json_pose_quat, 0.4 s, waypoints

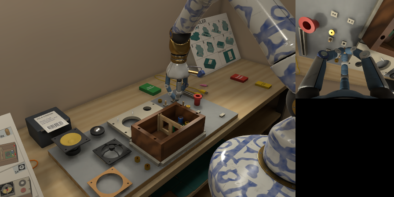R 547 -152 91, 0 0 -100, 17 99 0, 3, tips 0 -9 146, 9 5 146, -8 4 146. Base. Camera -30 545 584, 64 -60 -49, -68 -73 0
{"arm": {"position": [0.547, -0.152, 0.091], "rotation": [0.000, 0.085, 0.996, -0.001], "gripper": 0.003, "thumb": [0.000, -0.009, 0.146], "index": [0.009, 0.005, 0.146], "middle": [-0.008, 0.004, 0.146]}, "base": [0.000, 0.000, 0.000]}

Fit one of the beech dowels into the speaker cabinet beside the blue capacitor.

{"arm": {"position": [0.496, -0.112, 0.138], "rotation": [0.002, 0.085, 0.996, 0.003], "gripper": 0.000, "thumb": [0.000, -0.003, 0.142], "index": [-0.001, -0.001, 0.141], "middle": [0.001, -0.001, 0.141]}}
